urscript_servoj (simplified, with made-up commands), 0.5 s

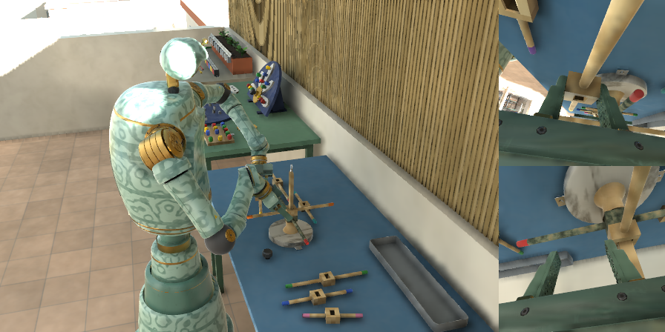R joints 35 16 -69 115 34 -106 90, 418 6 146, 61 17 -77, -28 96 -1, 60. L joints 59 73 -99 112 118 -36 -67, 318 243 92, 3 -64 -77, 100 4 0, 39. Torso joints 365. Base. Camera 376 -1483 1058, -5 90 -44, 100 4 -3
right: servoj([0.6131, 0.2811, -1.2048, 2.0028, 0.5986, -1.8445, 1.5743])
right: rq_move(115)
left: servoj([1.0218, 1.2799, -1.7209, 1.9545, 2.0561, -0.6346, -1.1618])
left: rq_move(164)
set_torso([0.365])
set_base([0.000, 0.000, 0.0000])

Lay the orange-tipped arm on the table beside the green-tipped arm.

right: servoj([0.6428, 0.0925, -1.2786, 1.8005, 0.5320, -1.8240, 1.6178])
left: servoj([0.9437, 1.2118, -1.7555, 1.8108, 2.1770, -0.5729, -1.4103])
left: rq_move(187)
set_base([0.000, 0.000, 0.0001])
